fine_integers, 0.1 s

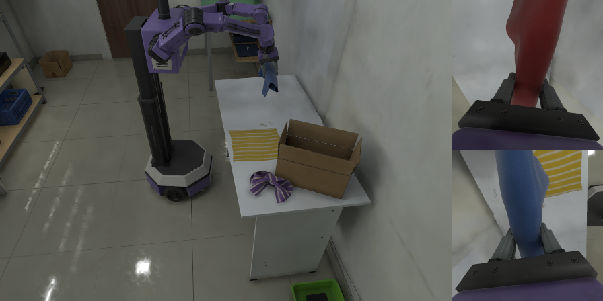R 624 -240 358, 21 2 -98, -97 -8 -21, 50. L 631 111 338, 31 -1 -95, 95 -3 31, 50. Base. Camera 501 -1638 1102, -6 73 -68, 100 7 -1
62442,-23982,35796,-21847,20220,-2112,4966,63137,11068,33833,20878,20145,3146,4979,0,0,0

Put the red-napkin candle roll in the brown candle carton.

62371,-23940,35933,-21860,20217,-2125,3967,63064,11113,33956,20872,20122,3150,3971,0,0,-39
